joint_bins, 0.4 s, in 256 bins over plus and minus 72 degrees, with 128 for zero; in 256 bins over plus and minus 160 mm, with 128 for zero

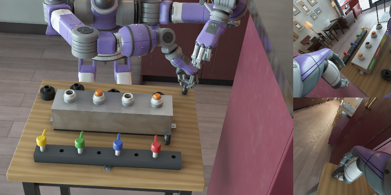R joints 130 -18 -92 90 67 -60 51, 345 315 868, 0 0 -100, 41 91 0, 14, tips 15 32 124, 23 62 125, 6 59 125, -10 41 64. L joints 144 72 -71 98 106 -88 -4, 491 317 1077, 0 0 -100, -81 58 0, 37, tips 15 -21 124, 24 -73 125, 6 -73 125, -10 -40 66. Torso joints 287. Base. Camera 1559 -3 1789, -77 11 -63, 9 99 5

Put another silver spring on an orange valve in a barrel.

132 129 134 127 133 124 125 0 128 128 128 128 127 128 128 128 128 128 128 125 128 128 128 128 128 128 128 99 128 128 128 128 128 128 128 128 128 128 128 128 128 128 128 128
